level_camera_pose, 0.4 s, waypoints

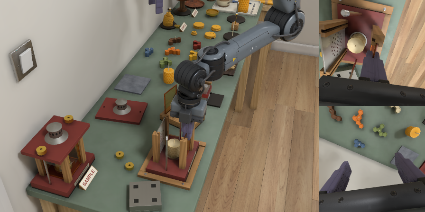R -19 604 1498, 0 100 0, 29 0 -96, 94. L 81 742 840, 0 100 0, 94 0 -33, 2. Base. Camera 869, 0 60 80, 100 0 0
R495651624500600500529500404094 L520686460500600500594500467002 B500500500

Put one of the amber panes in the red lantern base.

L520686460500600500594500467017
